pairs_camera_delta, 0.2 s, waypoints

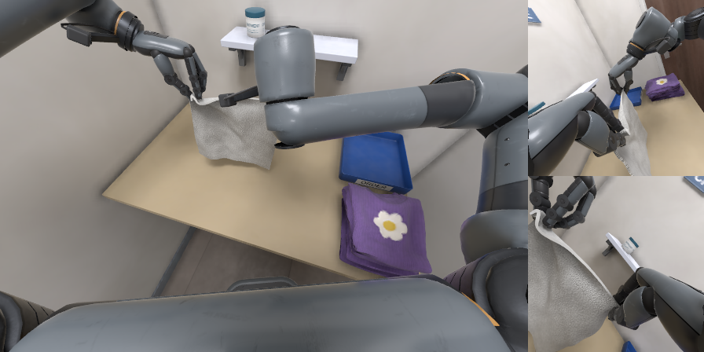R 26 -176 440, 14 29 95, -9 -95 30, 0, tips 15 38 124, 24 51 125, 6 53 126, -13 48 121. L -163 -199 428, 28 66 70, -94 33 7, 0, tips 17 -34 124, 24 -51 125, 6 -51 123, -13 -48 121. Base. Head -4 55. Camera 537, 0 -58 -82

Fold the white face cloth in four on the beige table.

R: position x=+8 y=+2 z=-4 rotation rx=+2.0 ry=+4.6 rz=+0.4 thumb thumb_x=+8 thumb_y=+41 thumb_z=-23 index index_x=-2 index_y=-26 index_z=-14 middle middle_x=+0 middle_y=-16 middle_z=-9 ring ring_x=-1 ring_y=+1 ring_z=+0 | L: position x=+4 y=+13 z=+8 rotation rx=+1.5 ry=+0.3 rz=+0.4 grip=-1 thumb thumb_x=+5 thumb_y=-42 thumb_z=-22 index index_x=-2 index_y=+26 index_z=-14 middle middle_x=+0 middle_y=+10 middle_z=-5 ring ring_x=+0 ring_y=+0 ring_z=+0 | base forward=+0 left=+0 turn_left=+0.0
